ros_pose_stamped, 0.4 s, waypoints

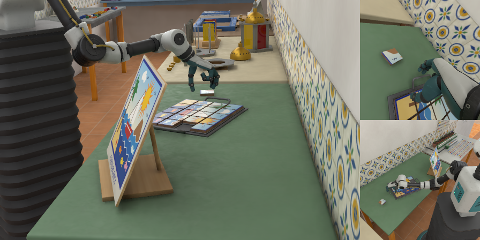R 509 -428 865, 4 0 -100, 94 -34 4, 65, tips 15 7 124, 24 87 125, 6 87 125, -10 40 66, -21 39 60. Base. Camera -713 -1850 1341, 58 75 -31, 78 -62 -4
pose: {position: {x: 0.5092, y: -0.4275, z: 0.8653}, orientation: {x: 0.818, y: 0.575, z: 0.014, w: 0.012}}
gripper: {position: 0.0647}
thumb: {thumb_x: 0.0150, thumb_y: 0.0070, thumb_z: 0.1243}
index: {index_x: 0.0240, index_y: 0.0866, index_z: 0.1252}
middle: {middle_x: 0.0064, middle_y: 0.0867, middle_z: 0.1248}
ring: {ring_x: -0.0099, ring_y: 0.0400, ring_z: 0.0662}
little: {little_x: -0.0210, little_y: 0.0392, little_z: 0.0599}
base: {forward: 0.0000, left: 0.0000, turn_left: 0.000}

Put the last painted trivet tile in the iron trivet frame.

pose: {position: {x: 0.6035, y: -0.3438, z: 0.8483}, orientation: {x: 0.906, y: 0.422, z: -0.002, w: -0.001}}
gripper: {position: 0.0648}
thumb: {thumb_x: 0.0150, thumb_y: 0.0068, thumb_z: 0.1243}
middle: {middle_x: 0.0064, middle_y: 0.0865, middle_z: 0.1248}
little: {little_x: -0.0211, little_y: 0.0392, little_z: 0.0594}
